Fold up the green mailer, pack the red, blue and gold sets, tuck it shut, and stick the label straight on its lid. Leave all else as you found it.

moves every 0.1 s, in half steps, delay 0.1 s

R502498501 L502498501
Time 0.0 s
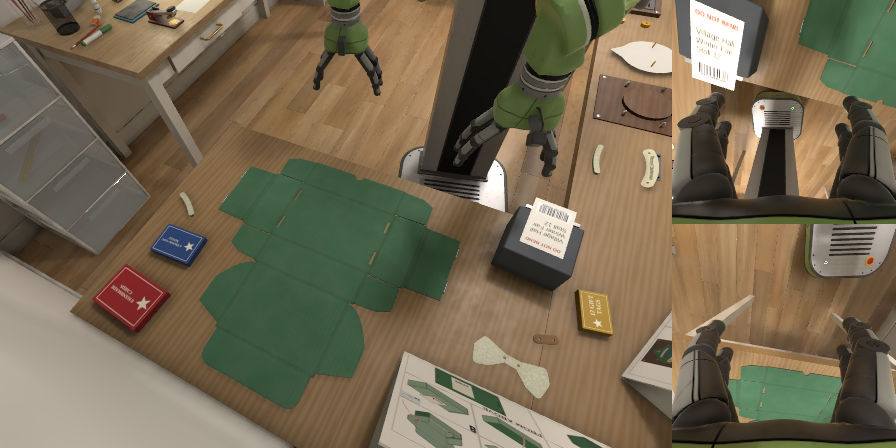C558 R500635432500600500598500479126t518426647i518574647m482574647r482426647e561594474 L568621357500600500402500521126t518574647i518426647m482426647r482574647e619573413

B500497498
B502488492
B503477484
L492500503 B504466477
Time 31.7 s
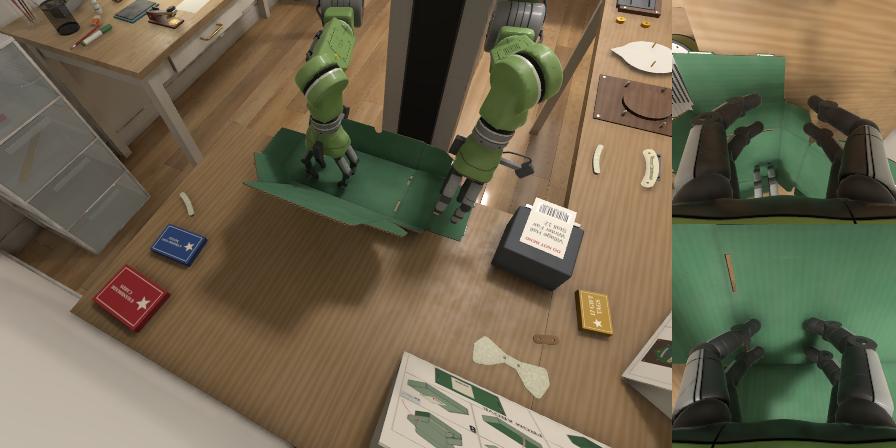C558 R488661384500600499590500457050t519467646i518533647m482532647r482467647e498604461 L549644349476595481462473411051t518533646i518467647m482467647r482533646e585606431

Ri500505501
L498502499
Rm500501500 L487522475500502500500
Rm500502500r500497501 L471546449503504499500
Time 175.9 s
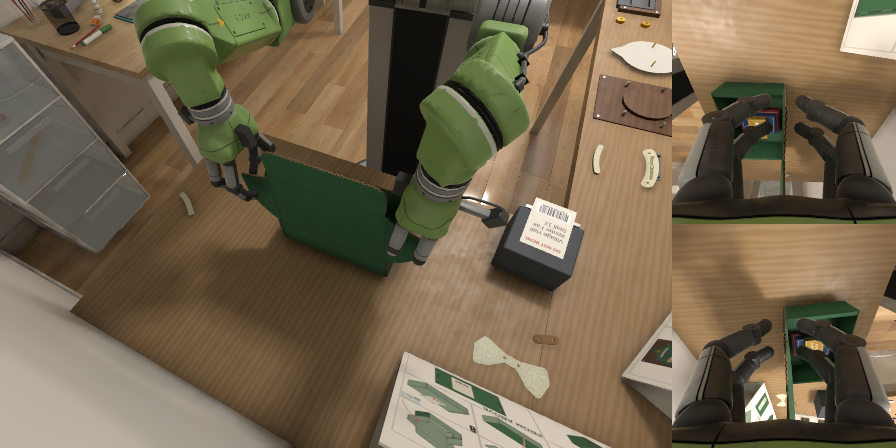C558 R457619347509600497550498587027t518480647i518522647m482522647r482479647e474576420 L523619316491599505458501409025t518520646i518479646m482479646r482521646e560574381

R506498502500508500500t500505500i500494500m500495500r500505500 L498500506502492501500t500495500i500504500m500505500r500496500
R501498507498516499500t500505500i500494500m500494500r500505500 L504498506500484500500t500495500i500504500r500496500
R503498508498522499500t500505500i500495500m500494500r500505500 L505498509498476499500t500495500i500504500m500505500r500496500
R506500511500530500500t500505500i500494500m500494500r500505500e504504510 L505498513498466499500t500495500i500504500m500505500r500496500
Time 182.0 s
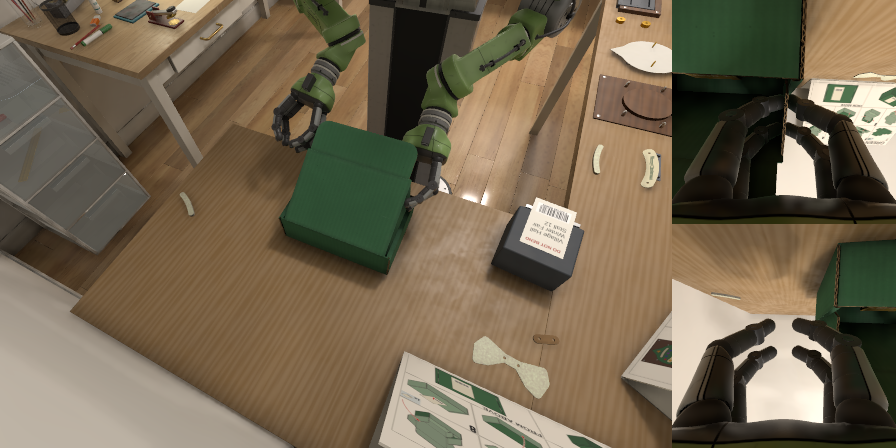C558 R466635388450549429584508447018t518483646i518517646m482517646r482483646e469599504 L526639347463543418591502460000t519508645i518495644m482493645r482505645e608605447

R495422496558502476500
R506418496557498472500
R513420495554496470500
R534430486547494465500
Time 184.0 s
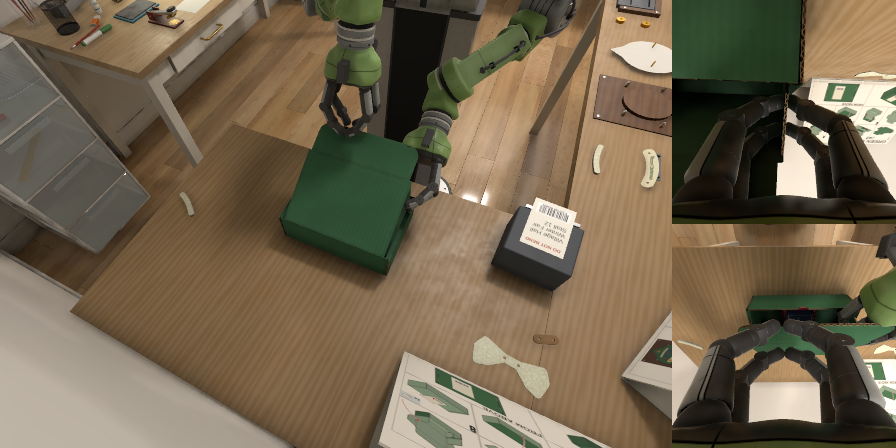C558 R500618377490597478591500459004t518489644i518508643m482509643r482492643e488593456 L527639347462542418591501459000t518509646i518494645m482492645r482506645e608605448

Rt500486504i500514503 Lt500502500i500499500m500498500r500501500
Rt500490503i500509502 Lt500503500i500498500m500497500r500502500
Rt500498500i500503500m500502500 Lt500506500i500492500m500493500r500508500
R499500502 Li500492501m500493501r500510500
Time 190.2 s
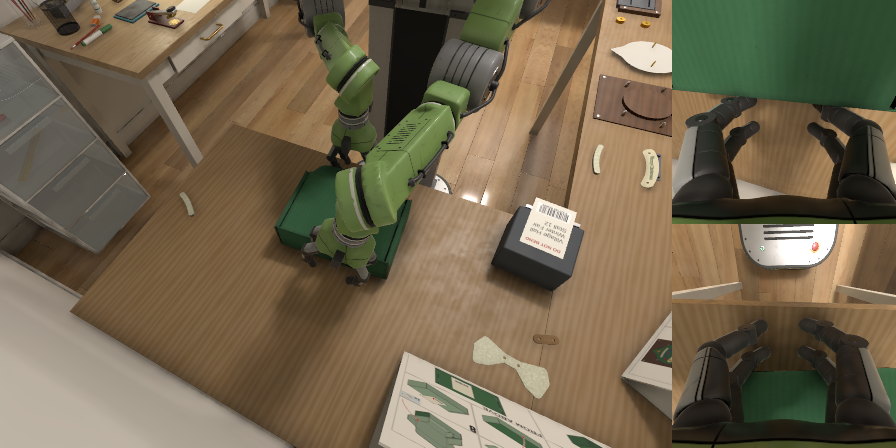C558 R502659386500600500592500462034t518475646i518524647m482524647r482475647e486607461 L492651321478597509589524462061t518538647i518462647m482462647r482538647e549595379

R493462480
R492462482 L502504505
R493462480r500501500 L502504505500500500500i500501500
R491460479497502501500
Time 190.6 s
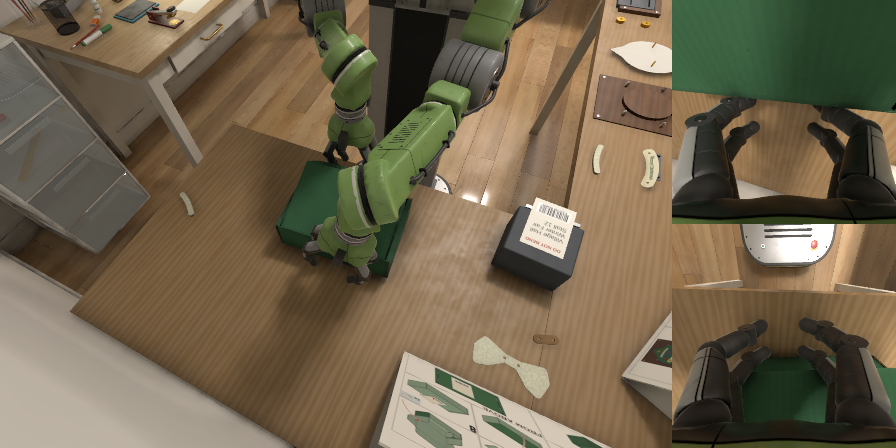C558 R501653383500600500593500462034t518475646i518524647m482524647r482475647e487605457 L492651322478597509590524463061t518538647i518461647m482462647r482538647e549595380

R491462479495502502500
R491468479492502503500
R492478477490500504500 Li500502500
R491486475489500506500
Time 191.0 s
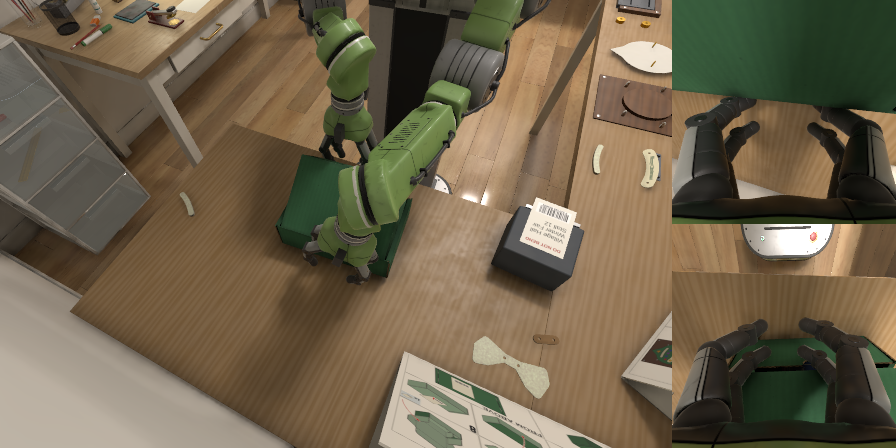C558 R499645379499600497592500462034t518475646i518524647m482524647r482476647e488603454 L492651322477597509590524463061t518538647i518461647m482462647r482538647e550595380

R489494474489502506500m500501499
R488500471487502505500
R489506474487500505500
R491510479490500504500m500501500 Lt500500499
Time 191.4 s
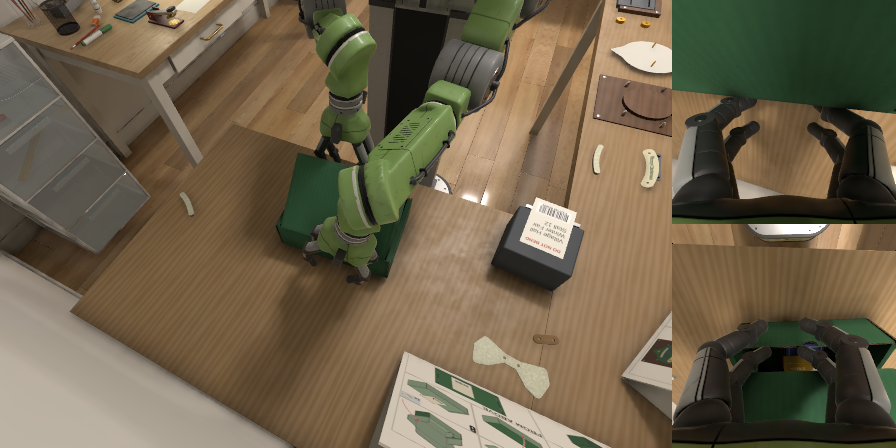C558 R497643373495599488592500462034t518475646i518524647m482524646r482476647e488604453 L492651322477597509590524463060t518538647i518462646m482462647r482538647e550595380

R496516490492502503500
R498520499492502503500m500501501
R503522503492500503500
R502520505
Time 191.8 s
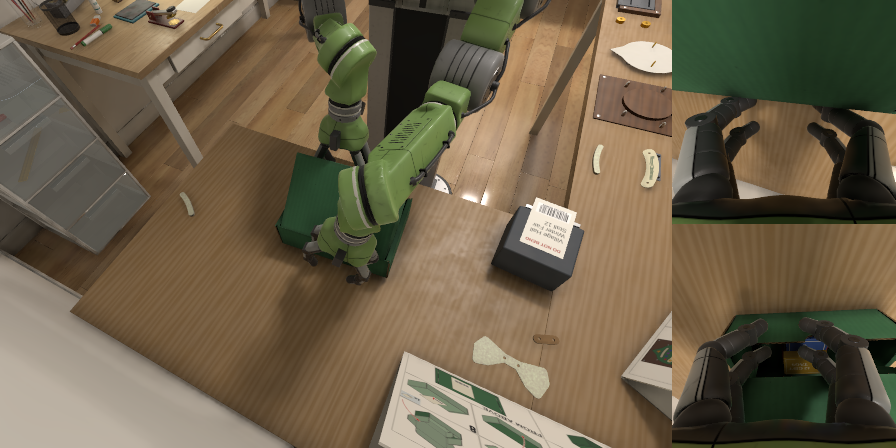C558 R496647370492598481592500462034t518475646i518524647m482525646r482476647e488607455 L492651322477597509590524463060t518538646i518462646m482462647r482538647e550595380

Lt500501501
R501502503m500499500
hold
hold
R493500497500498500500m500499500r500499500 L502462505
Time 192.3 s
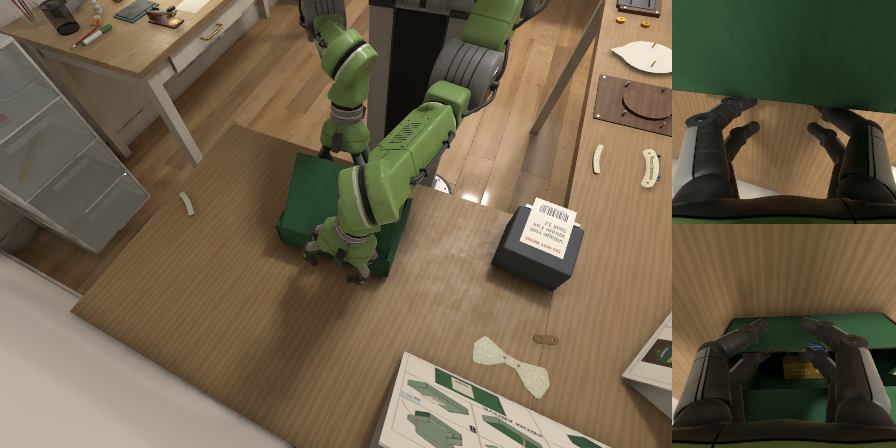C558 R496649370492597479592500462034t518475646i518524647m482525647r482476647e487608457 L492651322477597509590524463061t518539647i518462646m482462647r482538647e550595380

R488500493500496500500 L506424507499500497500
R490500494m500498500 L522422514496500490500
L541442521492498477500t500499500
L550458530490498472500i500499500
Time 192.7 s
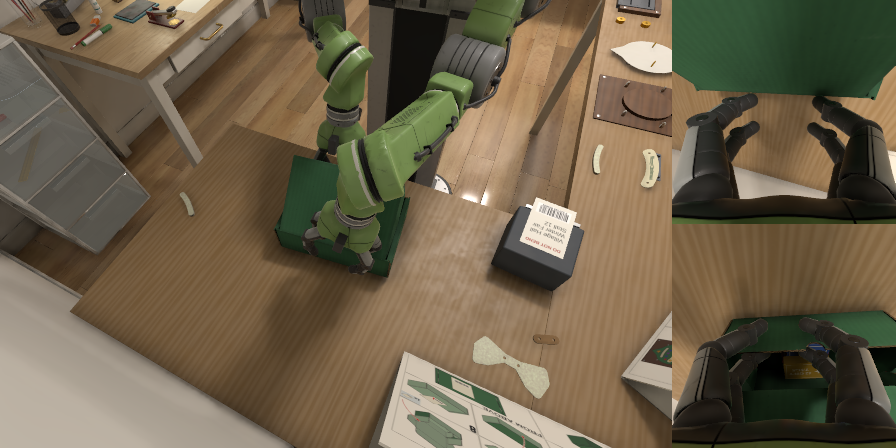C558 R494649369492597479593500464034t518475646i518524647m482525647r482475647e487608456 L495639323480598507590521463060t518539647i518463647m482462647r482538647e550593381

R501498503 L554468538490498472500
L550472556493498480500
R501500503e501502498 L541474569498500488500e528488553
R503500508494500504500e498502516 L526498556
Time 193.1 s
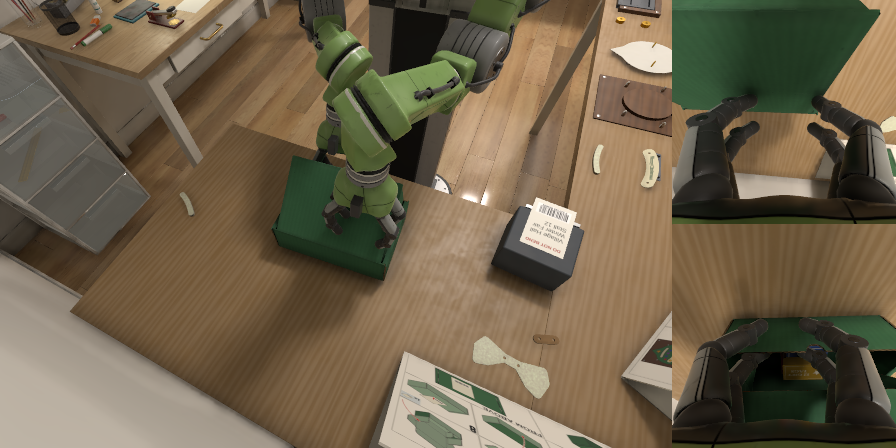C558 R494649369492597479593500464034t518475646i518524647m482524647r482475647e487608456 L506631331497600499593502464060t518538647i518462647m482462647r482538647e553592390

R505498509484500506500 L515522537
R505498509480502507500m500501501 L510534524
R502494505480502507500m500502501 L508532518i500499501
R501494503480500507500 L505528515
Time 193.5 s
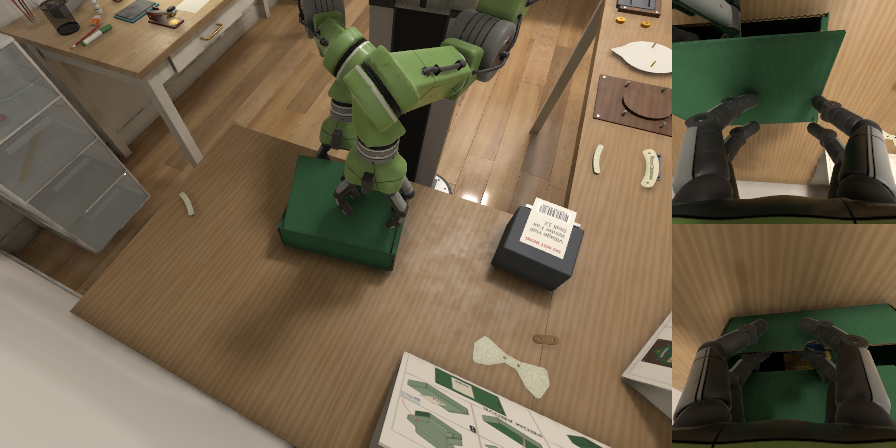C558 R495650371488595470593501464034t518475646i518524647m482523647r482475647e486609462 L510632339499600500593501464059t518538647i518463646m482462647r482538647e557593397

R502494505482500506500 L504522510i500499501
R503484508
R504476510m500501499 L504508506i500498501
R508470516501502498500 L502508505
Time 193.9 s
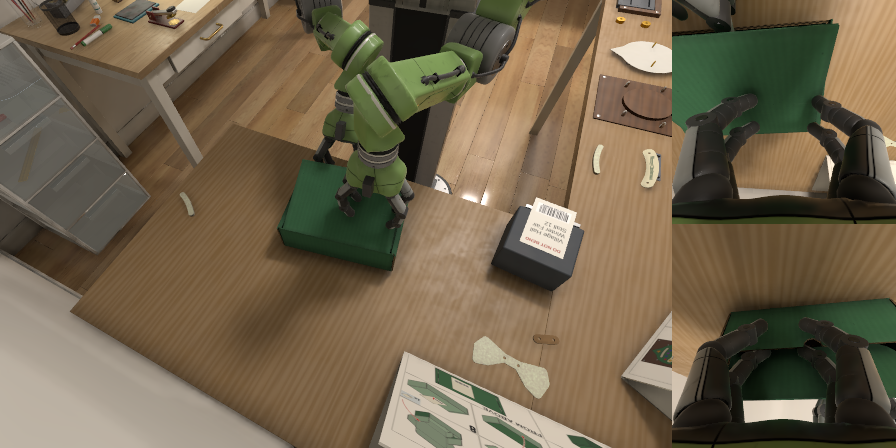C558 R495648371484590460593500464034t518475646i518524647m482524647r482475647e484609468 L511636341499600500593501464060t518538647i518463646m482462647r482538647e558595398

R512470529505500498500m500501499 L502510505
R516470544512500496500
R521472554516500494500 L502508505
R520474545518500492500 L502508505
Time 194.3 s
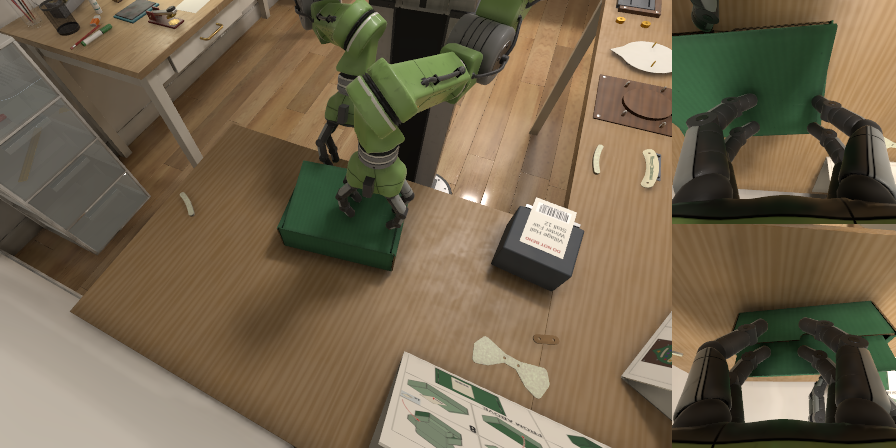C558 R497642377486592464593500464034t518475646i518524647m482525646r482475647e483607470 L511637341499600500593501464060t518538647i518462647m482462647r482538647e558596398

R514476530518500492500 L502512505i500498500
R506486516m500499500 L504516506
L504518506
L502520505
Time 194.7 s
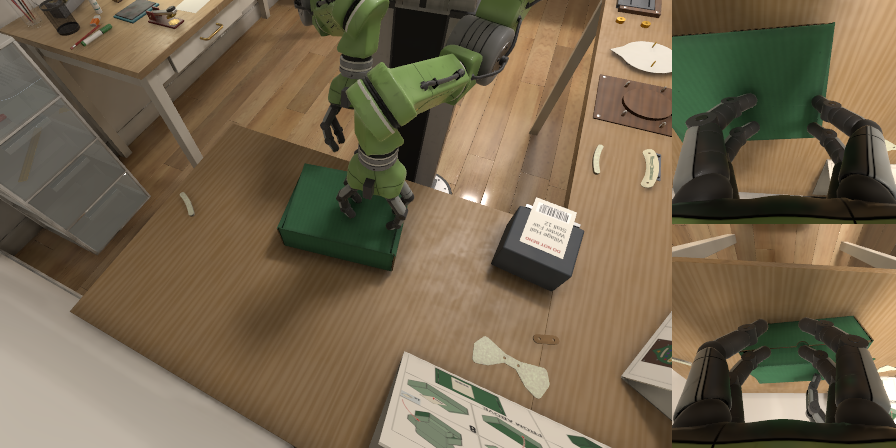C558 R500637384490596473593500464034t518475646i518524647m482525646r482475647e483605469 L511639342499600500593501464061t518538647i518461647m482462647r482538647e559597399

L502520505
L502516505
L502514505
L501512503i500500501
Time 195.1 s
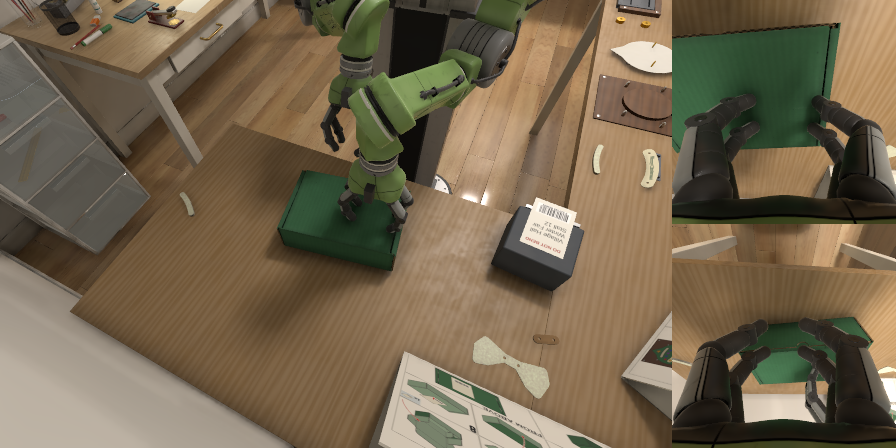C558 R500637384490596474593500464034t518475646i518524647m482524646r482475647e484605469 L511643343499600500593501463061t518538647i518461647m482462647r482538647e560599400

L501512503
L501510503i500501500
hold
Li500502500
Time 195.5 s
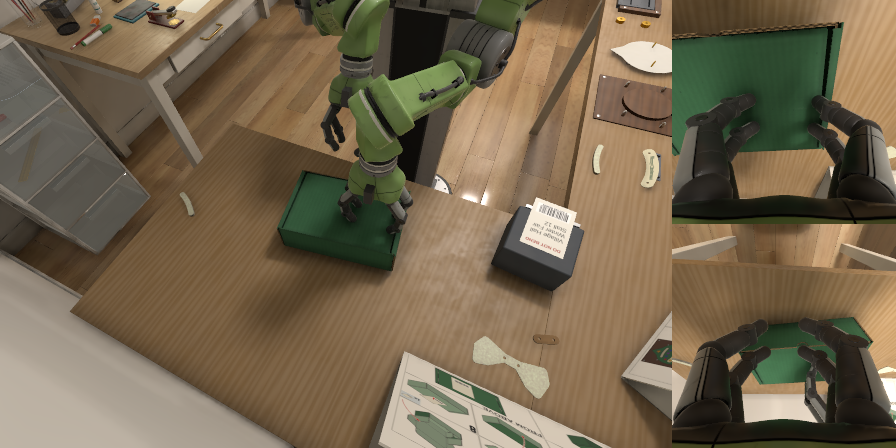C558 R500637385490596474593500464034t518475646i518524647m482524646r482475647e484604469 L511644343500600499593500463061t518538647i518461647m482462646r482538646e560599400

Li500502500
hold
Li500502499
R500480500502500501500t500501500i500497499m500499500r500502499 L502492501t500495500i500505500m500505501r500495501
R500448500t500506498i500490497m500492498r500509497 L502458501i500505500
R474448500503502499500t500501500i500497500m500498500r500502500 L501442503491508496500t500495500i500505500m500505500r500495500
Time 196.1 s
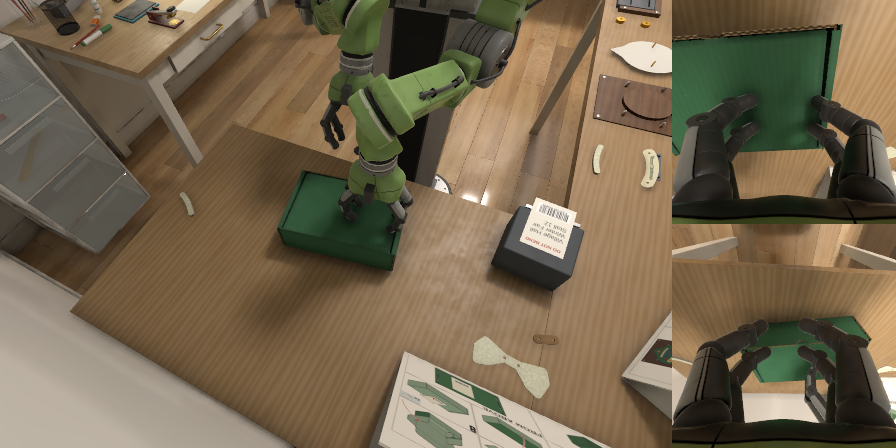C558 R500634384490596475593500464032t518476646i518523646m482524646r482476646e484604468 L511643343500600500593500463056t518536647i518464647m482464647r482536647e560599400

R428478502508502497500t500506499i500492498m500492498r500509498 L500460506473522493500t500499500i500501500m500501500r500499500
R394502505513502495500t500498501i500504501m500503501r500497501 L500480511460534487500t500493498i500510498m500510498r500490498
R385510506515502495500i500504501r500497501 L500486511456538486500t500498500i500502500m500503500r500498500
R384510503514502497500 L498488510455536488500t500494499i500508499m500508499r500492499
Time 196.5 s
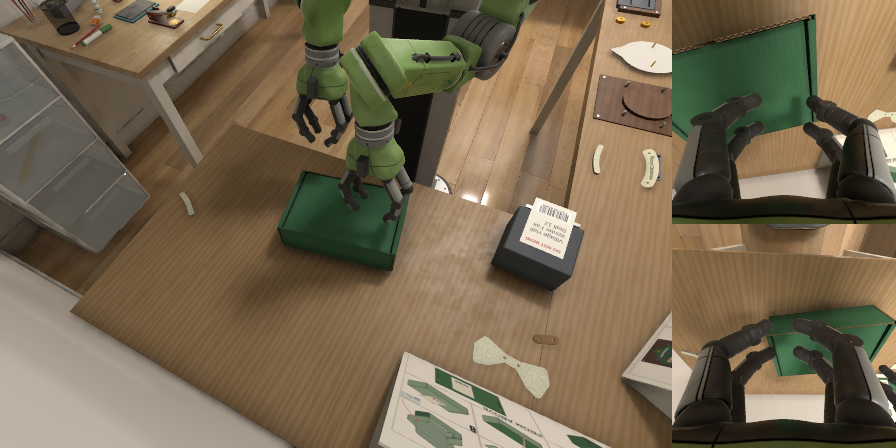C558 R483630385494598481593499463024t518479646i518518645m482519645r482481645e486600467 L511635344504597477584484448044t518530646i518470646m482470646r482530646e561598406

R384510502512500496500 L500490506455536488500t500501501i500498501m500498501r500502501
R385512500512500496500 L501492507455536488500
R384512502514502497500 L503490508455536488500
R384510503514502497500 L502490510455538488500m500498500
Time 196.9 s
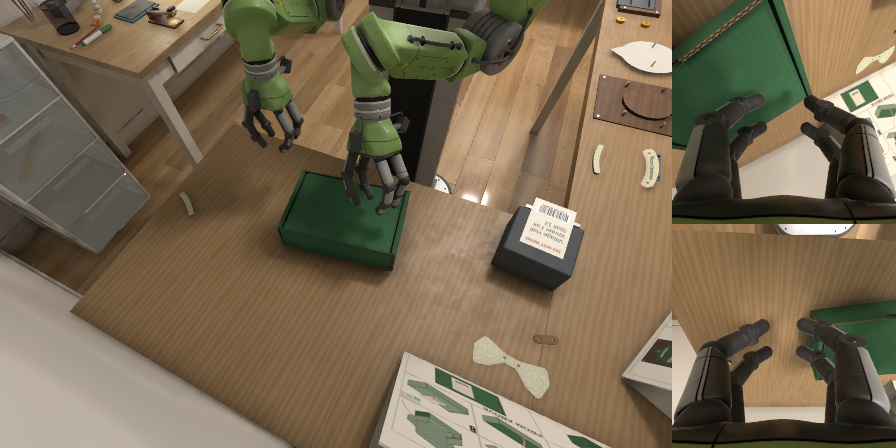C558 R458633385498600491593499463030t518477646i518522647m482523646r482477646e487597460 L511632344502584446565458437044t518530647i518470647m482471647r482530647e570604416

R384508503514502497500 L501490509453538487500
R410506502511502500500 L501492507453536489500
R456502501 L504492506454536490500
L507492505455536488500
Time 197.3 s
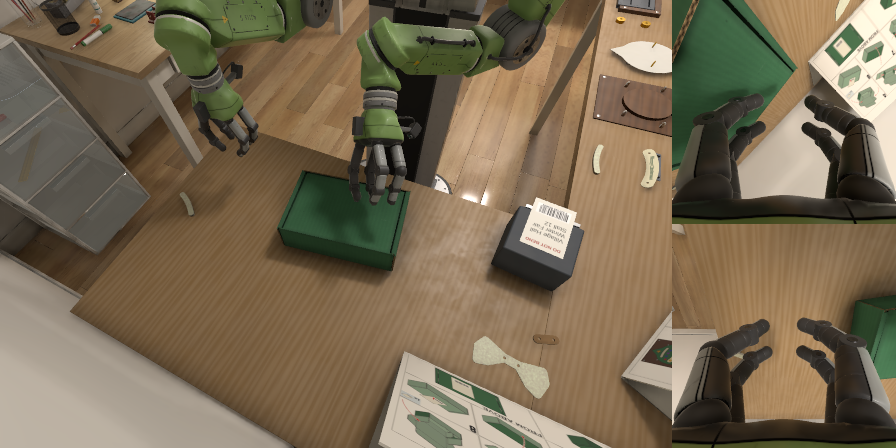C558 R437635386501600500592499461030t518477646i518523647m482523646r482477646e479593448 L511629345490561421542431441045t518530647i518469647m482470647r482531647e584607425

R504498502499500502500 L506492507455538488500
Re503490503 L507492505454538490500e541500517
L505492504454538490500
L505492504453538489500
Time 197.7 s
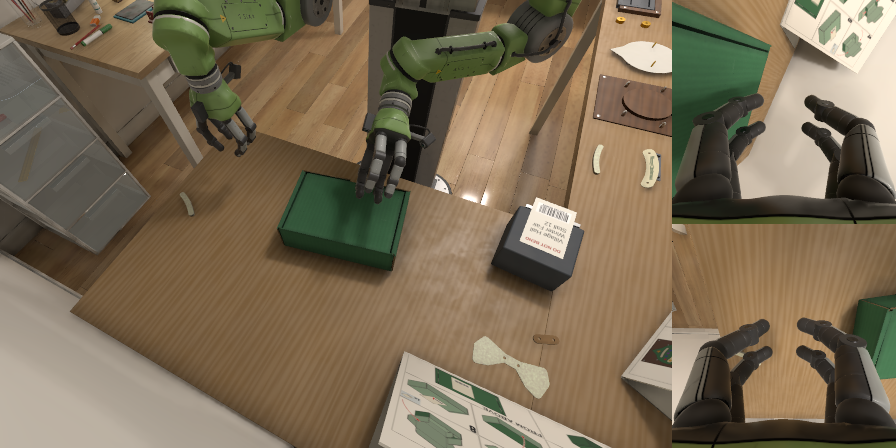C558 R437635386500600500592500461030t518477646i518523647m482523646r482477646e478592447 L511626345471534411521411459045t518530647i518469647m482470647r482531647e598607430

L506492502453538489500
L504492502457534489500
L503494503464530492500
L504494502468526493500
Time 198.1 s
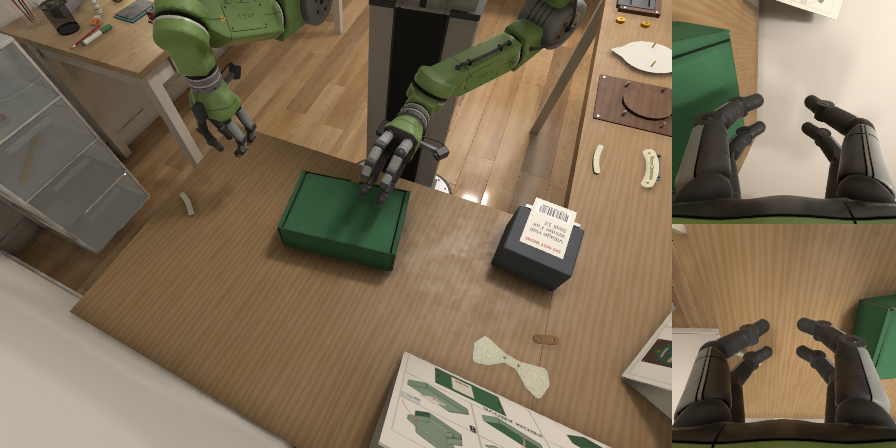C558 R437635386500600500592500461030t518477646i518523647m482523646r482477646e478592447 L511624346449509415505401487045t518530647i518469647m482470647r482531647e607606439

L504498502477520493500
L500500500489510495500
L500498500
hold
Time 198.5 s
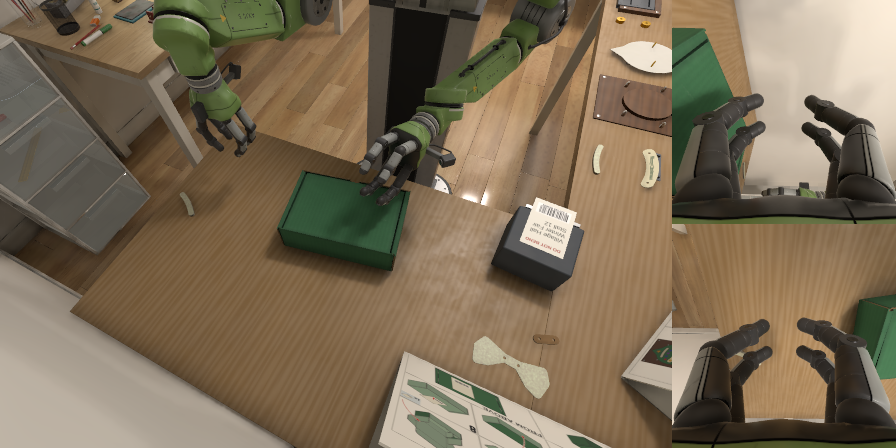C558 R437635386500600500592500461030t518477646i518523647m482523646r482477646e478592447 L511623346439500420500400500045t518530647i518469647m482470647r482531647e605608446

hold
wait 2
B497505501
B492514503
B487524504
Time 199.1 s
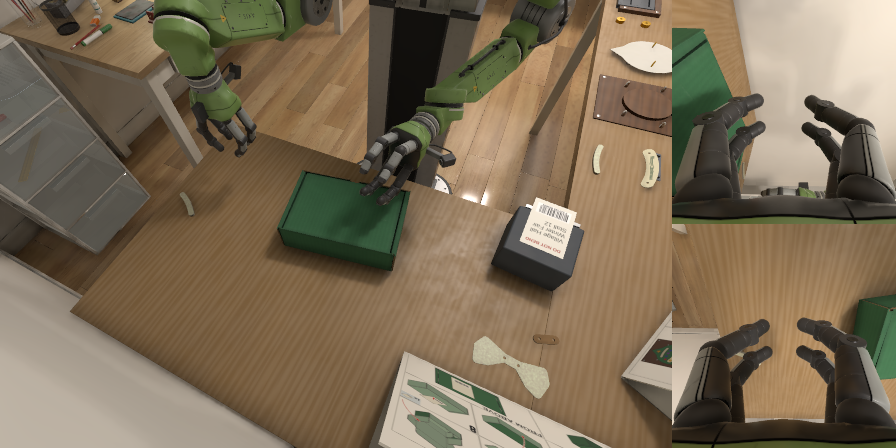C558 R437635386500600500592500461030t518477646i518523647m482523646r482477646e479592447 L511623346439500420500400500045t518530647i518469647m482470647r482531647e606608446

L512498503 B482532506
R512494503 B477540508
B473547510
B470552510
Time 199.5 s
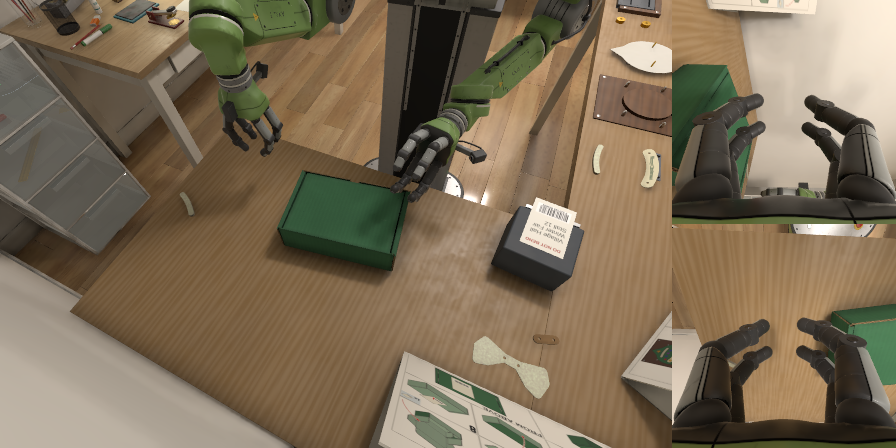C558 R450635386500600500593500463030t518477646i518523647m482523646r482477646e495592449 L525623347441500419500400500045t518530647i518469647m482470647r482531647e622608450

B468555511
B467557511
B467557511
B468555511
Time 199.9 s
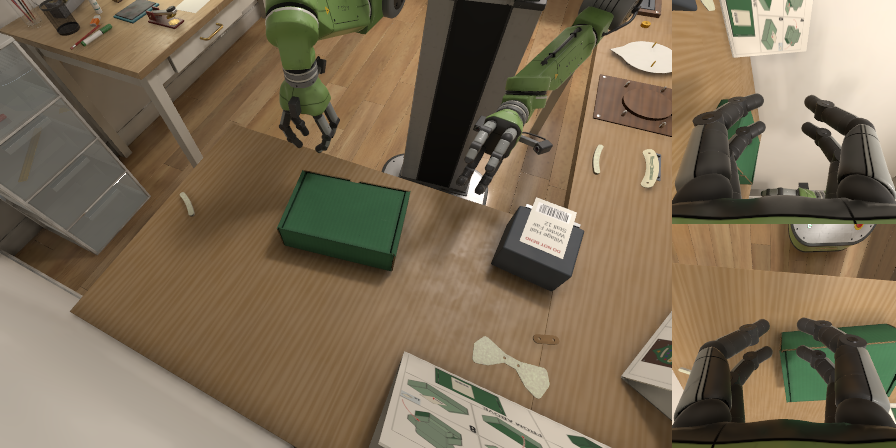C558 R484635387500600500594500466030t518477646i518523647m482523646r482477646e522592451 L560623351444500417500400500045t518530647i518469647m482470647r482531647e649608456

B470552510
B473547509
B477540508
B481533507
